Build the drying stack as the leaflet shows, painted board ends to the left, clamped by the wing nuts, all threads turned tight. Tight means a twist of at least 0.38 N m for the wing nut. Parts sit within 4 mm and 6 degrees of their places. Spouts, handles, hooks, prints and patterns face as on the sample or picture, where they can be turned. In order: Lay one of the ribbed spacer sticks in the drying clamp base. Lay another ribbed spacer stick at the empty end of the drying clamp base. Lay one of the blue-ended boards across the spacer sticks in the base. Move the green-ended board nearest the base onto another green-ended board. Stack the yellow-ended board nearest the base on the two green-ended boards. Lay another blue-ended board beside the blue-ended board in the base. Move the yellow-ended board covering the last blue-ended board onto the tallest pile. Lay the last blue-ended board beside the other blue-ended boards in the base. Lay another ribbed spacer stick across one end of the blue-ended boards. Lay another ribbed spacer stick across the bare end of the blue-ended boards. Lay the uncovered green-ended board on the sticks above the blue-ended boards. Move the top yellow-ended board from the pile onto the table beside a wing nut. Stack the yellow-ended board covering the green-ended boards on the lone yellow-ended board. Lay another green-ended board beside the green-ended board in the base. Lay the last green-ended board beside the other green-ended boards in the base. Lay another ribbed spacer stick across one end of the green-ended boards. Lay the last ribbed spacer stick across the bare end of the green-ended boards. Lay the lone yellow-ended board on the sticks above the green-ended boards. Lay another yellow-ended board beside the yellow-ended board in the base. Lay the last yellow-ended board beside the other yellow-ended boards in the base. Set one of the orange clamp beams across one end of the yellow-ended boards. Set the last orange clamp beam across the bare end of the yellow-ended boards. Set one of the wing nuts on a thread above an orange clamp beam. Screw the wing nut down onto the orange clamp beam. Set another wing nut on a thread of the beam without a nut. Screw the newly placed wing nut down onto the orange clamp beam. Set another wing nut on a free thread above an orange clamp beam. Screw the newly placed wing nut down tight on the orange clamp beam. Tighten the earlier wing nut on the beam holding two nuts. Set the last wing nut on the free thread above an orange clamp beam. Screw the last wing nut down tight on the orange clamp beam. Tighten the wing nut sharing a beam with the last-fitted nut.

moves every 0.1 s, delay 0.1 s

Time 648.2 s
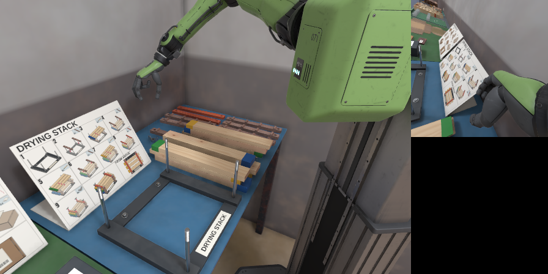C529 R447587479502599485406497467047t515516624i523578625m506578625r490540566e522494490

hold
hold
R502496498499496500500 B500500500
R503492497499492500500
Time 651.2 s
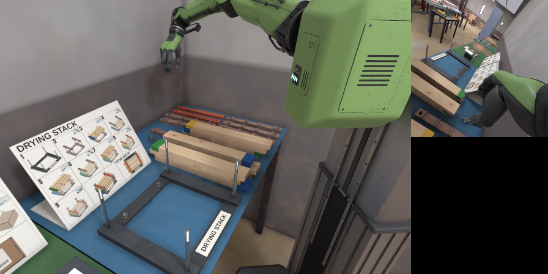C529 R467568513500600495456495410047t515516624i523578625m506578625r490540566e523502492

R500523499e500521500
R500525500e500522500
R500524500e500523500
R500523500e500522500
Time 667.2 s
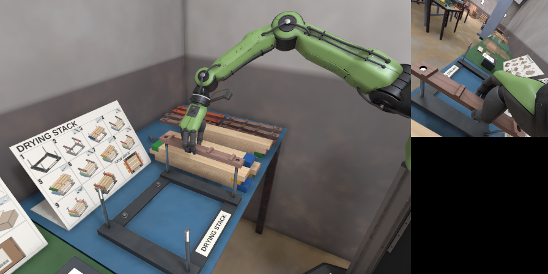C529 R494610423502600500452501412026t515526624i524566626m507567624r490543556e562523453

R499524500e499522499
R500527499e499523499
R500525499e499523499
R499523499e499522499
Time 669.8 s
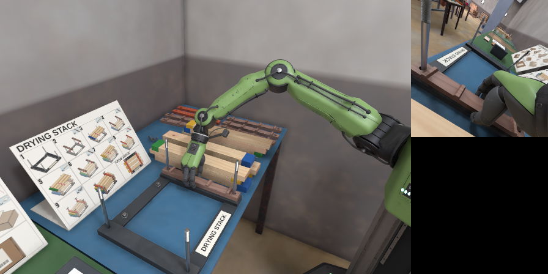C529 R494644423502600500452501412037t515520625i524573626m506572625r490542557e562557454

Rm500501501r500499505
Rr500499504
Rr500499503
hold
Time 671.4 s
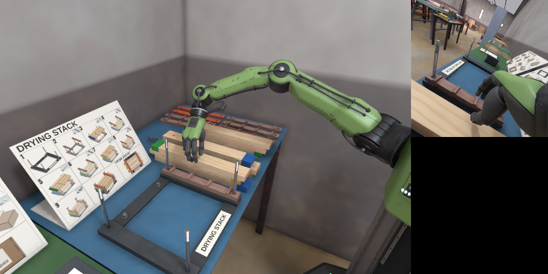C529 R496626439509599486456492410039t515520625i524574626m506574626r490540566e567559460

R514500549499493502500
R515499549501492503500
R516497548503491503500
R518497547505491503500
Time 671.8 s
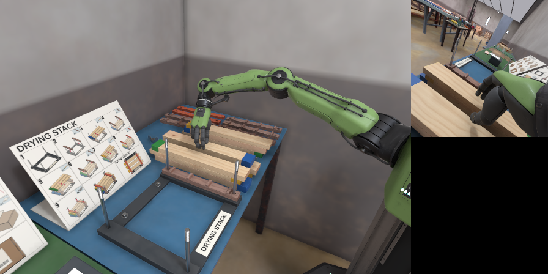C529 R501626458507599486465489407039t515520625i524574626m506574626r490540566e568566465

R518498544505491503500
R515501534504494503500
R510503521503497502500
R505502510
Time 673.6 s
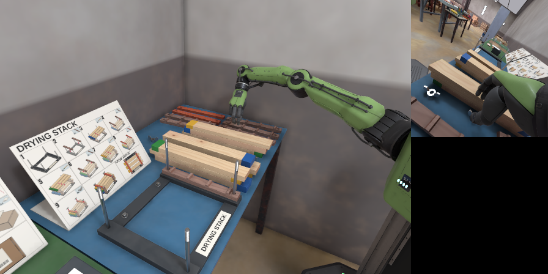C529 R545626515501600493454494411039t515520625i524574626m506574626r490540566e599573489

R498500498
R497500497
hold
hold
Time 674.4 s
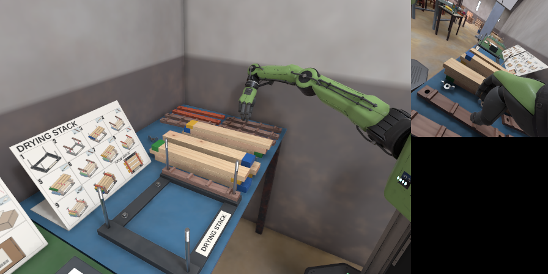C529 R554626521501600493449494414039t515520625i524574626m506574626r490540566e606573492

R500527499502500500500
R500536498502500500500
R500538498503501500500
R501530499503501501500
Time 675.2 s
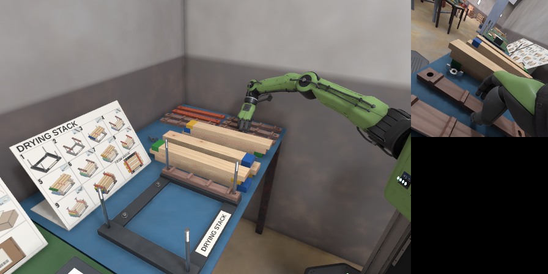C529 R554646520501600497448498415039t515520625i524574626m506574626r490540566e609577494

hold
hold
hold
hold
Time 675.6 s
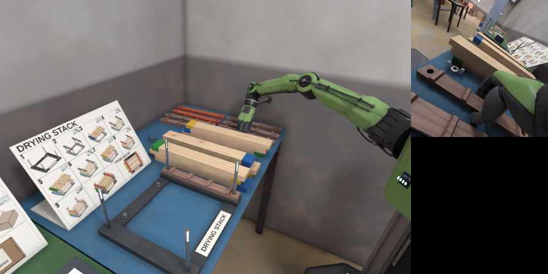C529 R554649520500600499447499415039t515520625i524574626m506574626r490540566e609577494

Rt500505500i500495500m500495500
Ri500494500m500494500
Rt500505500i500494500m500494500
Rt500505500i500494500m500494500
Rt500505500i500493500m500494500
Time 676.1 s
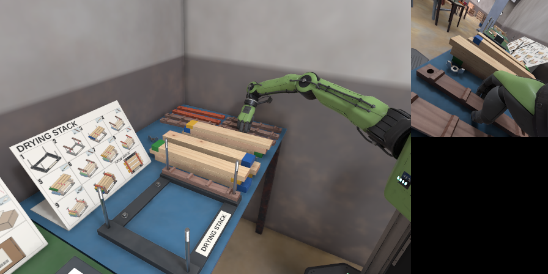C529 R554649521500600499447499415030t515523625i524569626m506569626r490540566e609577494

Rt501505499i499497499m500498499
Rt501514496i499495498m500495497r500500498
Rt502522494i498491497m499492496r500500497
Rt502523493i499490497m499490496
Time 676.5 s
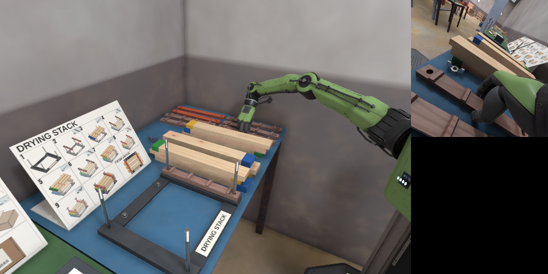C529 R554649521500600499447499415028t515524625i524567626m507567625r490540565e609577494

Ri499488496m499489496r500500497
Rr500500497
Ri498488497
Rr500500497
hold
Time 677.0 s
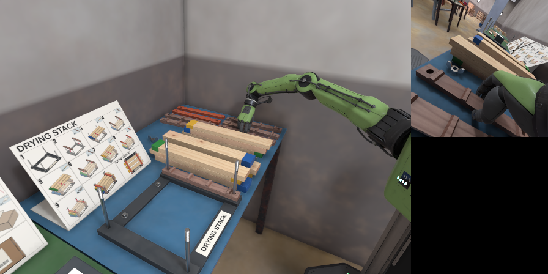C529 R554649521500600499447499415026t515525624i524566625m506567625r490540560e609577494

R500498500
R500495500r500501498e500495500
R499490500e500490500
R500486499e500486500
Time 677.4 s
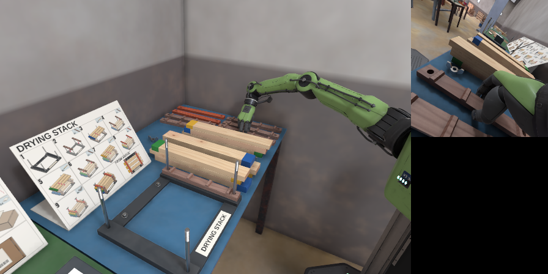C529 R554647521501600499447499415026t515525624i524566626m506566625r490541558e609577494

R500483499r500501499e500483500
R500480500e500481500
R500477500e499480500
R500474499r500501499e499478499
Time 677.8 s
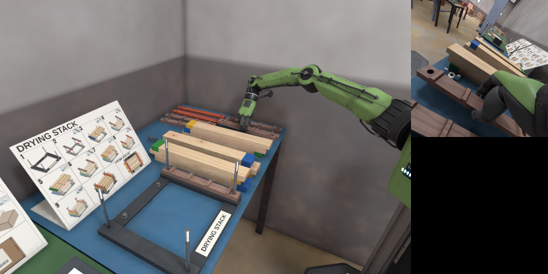C529 R554640521500600499447499415026t515525624i524566626m506566625r490542556e609570494

R500474499e499477500
R501476499e500478500
R501477500e500478500
R501476500e500478500
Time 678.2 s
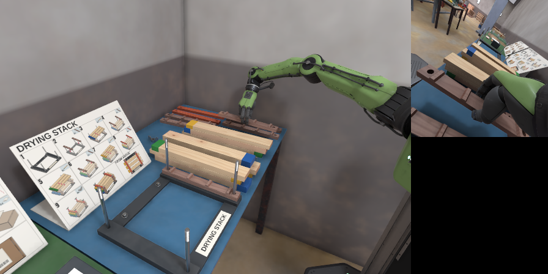C529 R554629521501600498448499415026t515525624i524566626m506566625r490543555e608560494

R500477499e500478500
R500478499e500478500
R500478499e500478500
R501477499e500478500
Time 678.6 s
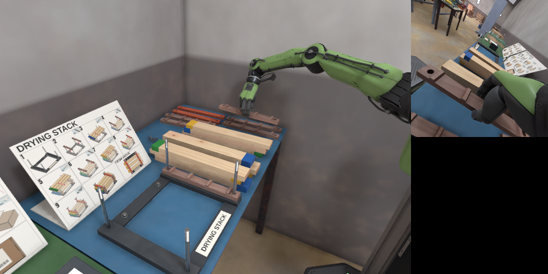C529 R554619521500600499448499415026t515525624i524566626m506566625r490543555e609550494

R501476499e500478500
R500476500e500478500
R500476500e499478500
R500476499e499478500
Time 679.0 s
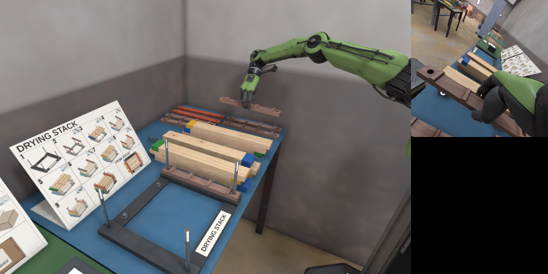C529 R554610521501600499448499415026t515525624i524566626m506566625r490543555e609540494

R500476499e500478500
R500477499e500478500
R501477499e500478500
R501477499e500478500
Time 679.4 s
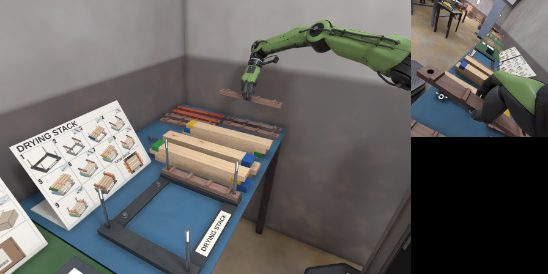C529 R554600521500600499448499415026t515525624i524566626m506566625r490543555e609530494

R501477500e500478500
R500477500e500478500
R500476499e499478500
R500476499t501522493e500478500
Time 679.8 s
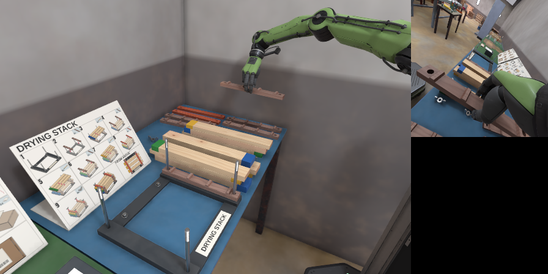C529 R554589521501600499448499415026t515525624i524566626m506566625r490543555e609520494

R500476499e500478500
R501476499e500478500
R501477499e500478500
R500476500e500478500
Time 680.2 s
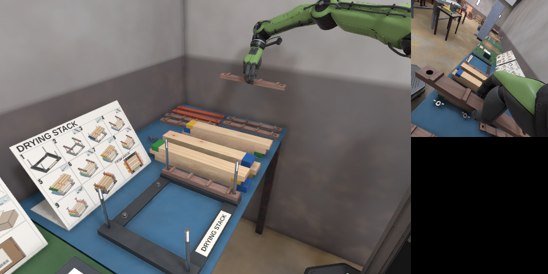C529 R554580521501600498448499415026t514525624i524566626m506567625r490543555e609510494

R500477499e500478500
R500477499e500478500
R501477499e500478500
R501479500e500478500
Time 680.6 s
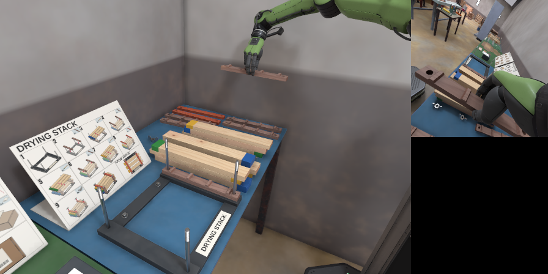C529 R554569521501600499448499415026t514525624i524566626m506567625r490543555e609500494

R500482500e500479500
R500485499e500482500
R500489499e500487500
R500493500e500492500
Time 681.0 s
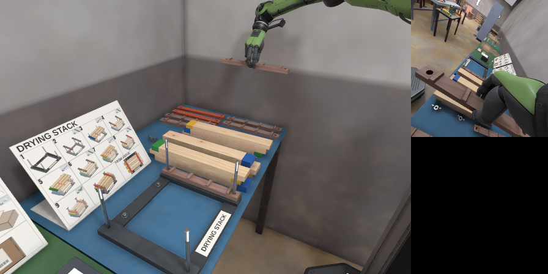C529 R554562521500600499447499415026t514525624i524566626m506567625r490543555e609492494

hold
R500498500
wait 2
B500500501
B501500506
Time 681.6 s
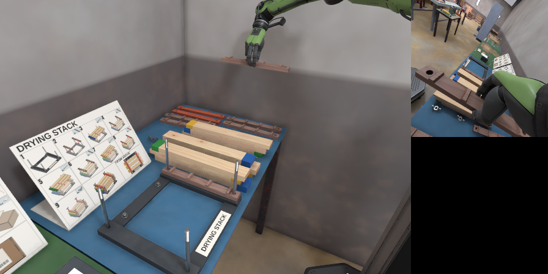C529 R554561521500600499447499415026t514525624i524566626m506567625r490543555e609490494

B502500515
B503500525
R498499498 B505500534
R498499498 B506500541
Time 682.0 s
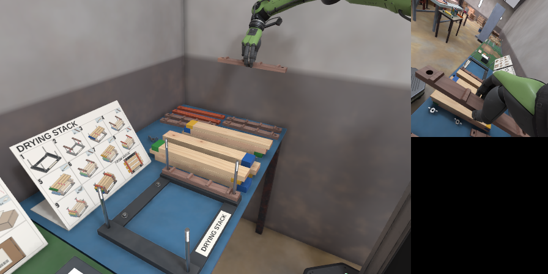C529 R548561516500600499451499413026t514525624i524566626m506567625r490543555e604490492

R498499498501499500500 B507500549
B507500555
B508500561
R500499499 B509501567
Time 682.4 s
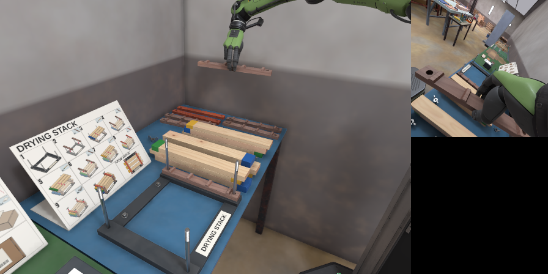C529 R527561497500600499464500407026t514525624i524566626m506567625r490543555e586490481

B510501573
R499499498 B511501577
B511501580
R500499498 B512501583
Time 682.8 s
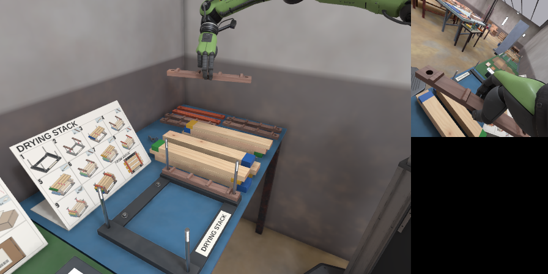C529 R501561465501600500484500401026t514525624i524566626m506567625r490543555e562490461

B512501585
B512501586
B512501586
Rt503522494i499488496m500490497 B512501584
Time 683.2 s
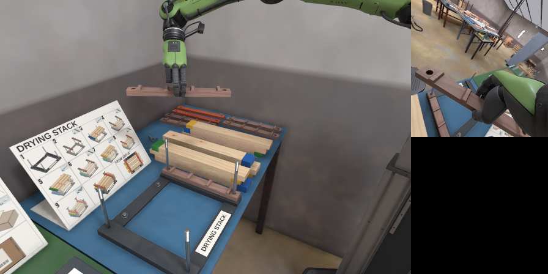C529 R480561419501600500509500400026t514525624i524566626m506567625r490543555e540490431

B511501582
B511501579
B510501575
B510501570
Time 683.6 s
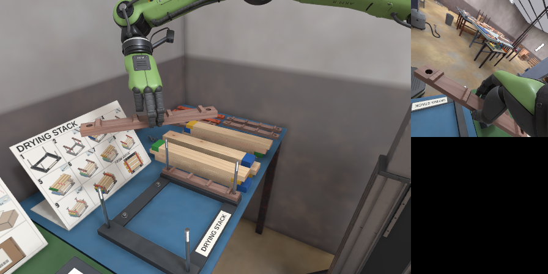C529 R471561371501600500533500406026t514525624i524566625m506566626r490543555e526490397

R501499501 B509501565
B508501559
B507501552
B507501544
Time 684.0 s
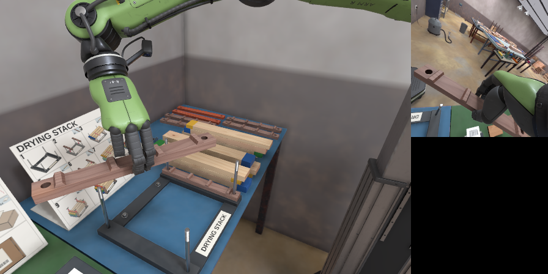C529 R472561332501600500551500414026t514525624i524566625m506566626r490543555e522490368

R500499502 B505500536
B504500529
B503500521
R500499502499501500500 B502500512
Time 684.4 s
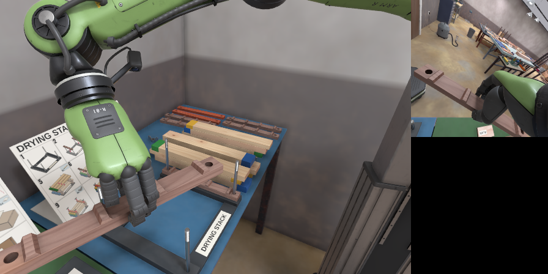C529 R476561311501600500560500420026t514525624i524566625m506566626r490543555e521490351

R500499502
hold
hold
Rt504522494m499490496
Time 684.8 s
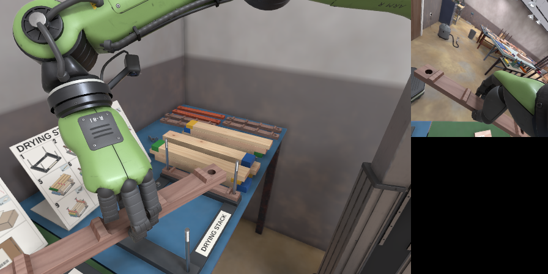C529 R478561305501600500562499421026t514525624i524566625m506566626r490543555e522490348

hold
hold
hold
R498503505500503500500
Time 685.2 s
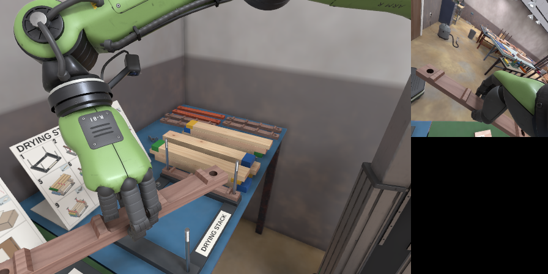C529 R478561306501600500561499421026t515525624i524566625m506566625r490543555e522490348

R494509511500507499500
R491516519501512499500
R488521524501516499500
R487523527501518499500
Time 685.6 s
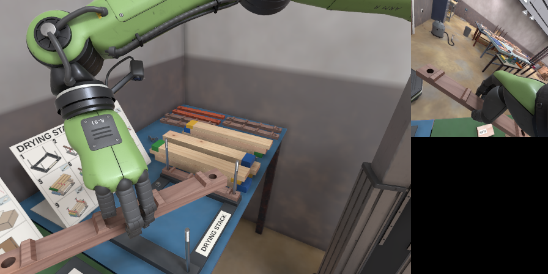C529 R476565310502600500553499415026t515525624i524566625m506566625r490543555e521492352

R488522527502518498500
R489520527502517498500
R490520526501517499500
R490520526501518499500
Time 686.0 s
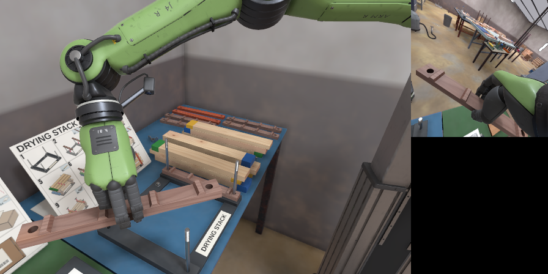C529 R471575322505600501529500404026t515525624i524566625m506566625r490543555e521498360

R491519527501518498500
R491518528501517498500
R492517527501517499500
R492517527501517499500
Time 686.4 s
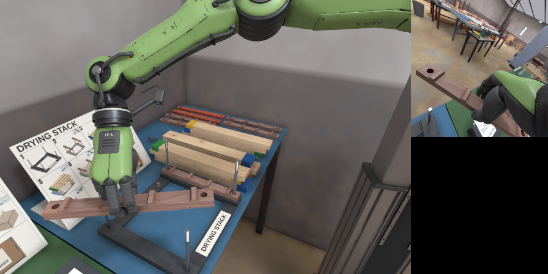C529 R467582332508600501506500400026t515525624i524566625m506566625r490543555e522504368

R493518527501518498500
R494519528501518498500
R494519528501517499500
R495520527500517500500
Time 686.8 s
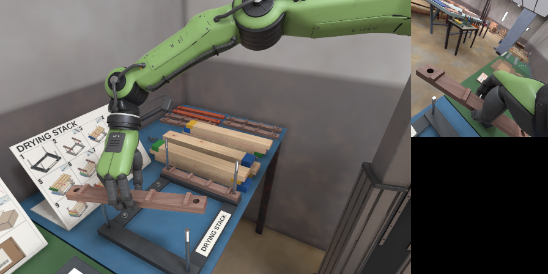C529 R464591346511599500477502403026t515525624i524566625m506566625r490543555e524509375

R496520525500516501500
R498517517501511501500
R500511508501506502500
R500505502t502523493
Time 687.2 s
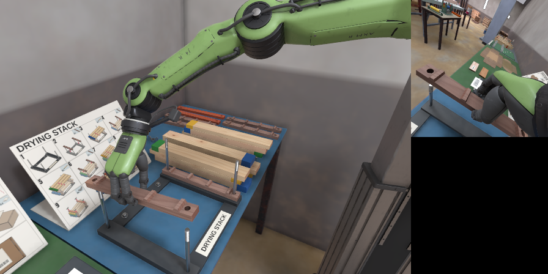C529 R463600356510599498456502410026t515525624i524566625m506566625r490543555e527514381

hold
hold
hold
hold
hold
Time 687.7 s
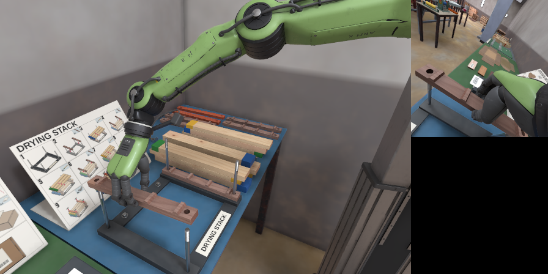C529 R462601356509600498454502411026t515525624i524566625m506566625r490543555e527514382

hold
R500498500
R500493500e500495499
R500489500e500490499
R501489500e500491500
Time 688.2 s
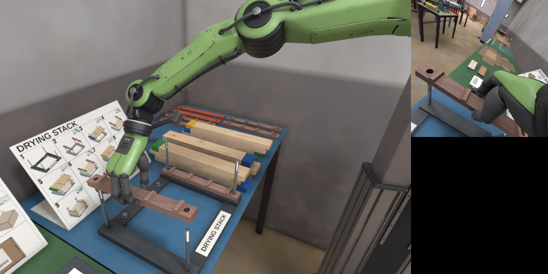C529 R462599356509600498454502411026t515525624i524566625m506566625r490543555e527513382

hold
hold
hold
hold
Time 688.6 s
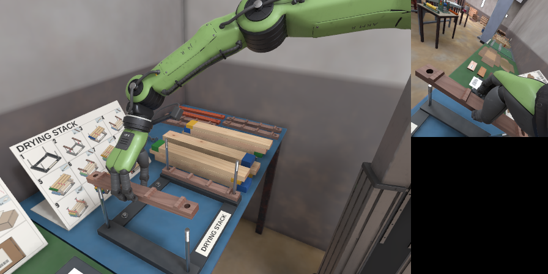C529 R463597357509600498454502411026t515525624i524566625m506566625r490543555e527511382

hold
R500506499502501502500
R501514498504501505500
R501517498502501506500
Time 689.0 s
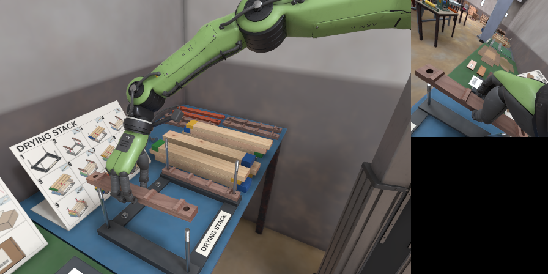C529 R462599356507600500453503412026t515525624i524566625m506566625r490543555e527511382

R501515499499501506500
R501509500
hold
hold
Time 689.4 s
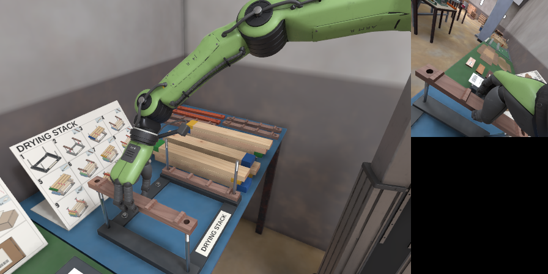C529 R462605356500600500452500412026t515525624i524566625m506566625r490543555e529513384

hold
hold
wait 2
R500499500500499500500
hold
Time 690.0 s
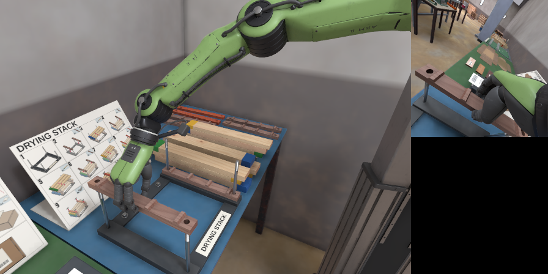C529 R463605356500600500452500412026t515525624i524566625m506566625r490543555e529513384

hold
hold
R500502500
R500506500e500506499
R500510500e500510500
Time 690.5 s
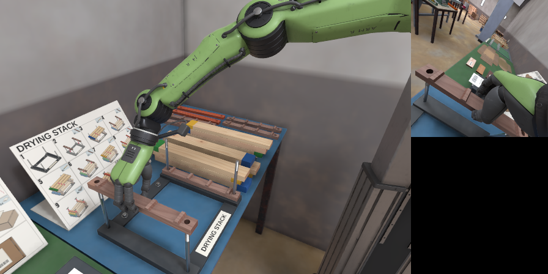C529 R463605356500600500453500412026t515525624i524566625m506566625r490543555e529514384

R500509500e500509500
hold
hold
hold
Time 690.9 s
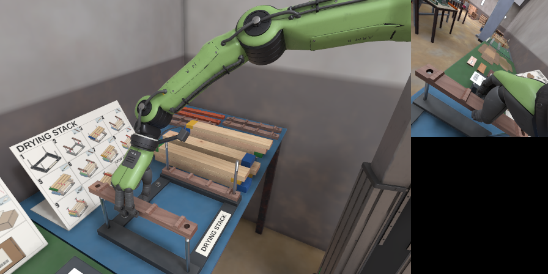C529 R462608356501600500453500412026t515525624i524566625m506566625r490543555e529517384

hold
hold
R500501500
R500505500e500504500
R501510499e500510500
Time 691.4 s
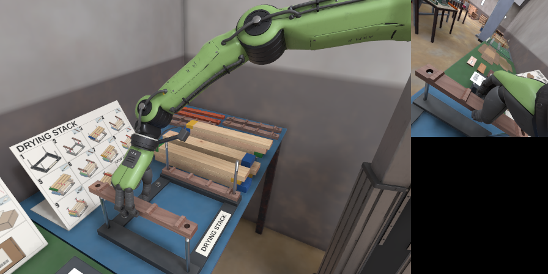C529 R462608356500600500453500412026t515525624i524566625m506566625r490543555e529517384

R500517499e500516500
R499523500e500521500
R499528500e501525501
R499526500e501524501
